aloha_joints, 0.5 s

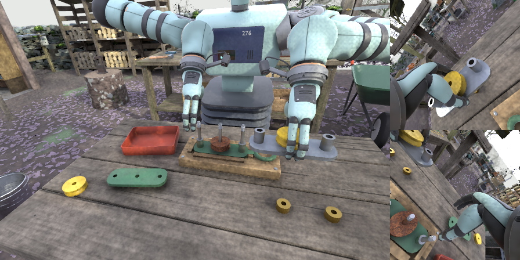R joints 108 50 -91 115 85 -87 117, 512 -57 150, 3 -3 -100, 100 7 2, 69, tips 12 -2 104, 17 80 105, 3 80 106. L joints 77 57 -57 106 83 -96 94, 575 155 145, 0 -2 -100, -100 0 0, 54, tips 13 -7 105, 18 -73 105, 3 -73 105. Torso joints 211. Base. Camera 932 79 377, -82 -27 -50, -28 96 -7
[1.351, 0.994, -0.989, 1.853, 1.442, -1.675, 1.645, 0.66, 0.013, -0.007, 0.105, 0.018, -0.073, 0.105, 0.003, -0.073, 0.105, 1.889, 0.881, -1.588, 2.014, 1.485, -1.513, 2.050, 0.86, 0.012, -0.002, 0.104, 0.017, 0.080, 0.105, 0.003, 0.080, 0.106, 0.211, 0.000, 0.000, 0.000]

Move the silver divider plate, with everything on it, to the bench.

[1.214, 1.006, -0.961, 1.705, 1.298, -1.454, 1.411, 0.48, 0.014, -0.029, 0.101, 0.018, -0.057, 0.104, 0.003, -0.065, 0.104, 1.968, 0.649, -1.666, 2.015, 1.548, -1.643, 2.386, 0.86, 0.012, -0.002, 0.104, 0.017, 0.079, 0.105, 0.003, 0.080, 0.106, 0.212, 0.000, 0.000, 0.000]
